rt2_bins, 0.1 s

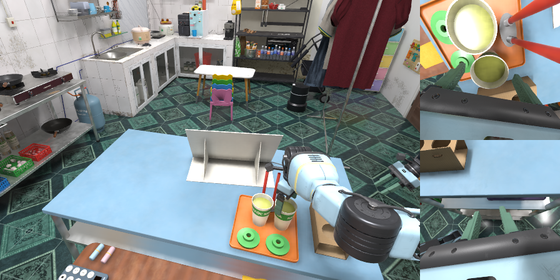R 412 -37 915, 31 59 -75, 89 -46 0, 40. L 491 424 968, 0 0 -100, 33 -94 0, 100. Base. Camera 76 941 1627, 75 -37 -54, -44 -90 0

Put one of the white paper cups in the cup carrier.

0 128 128 128 128 128 128 162 128 128 122 128 128 128 22 128 128 128
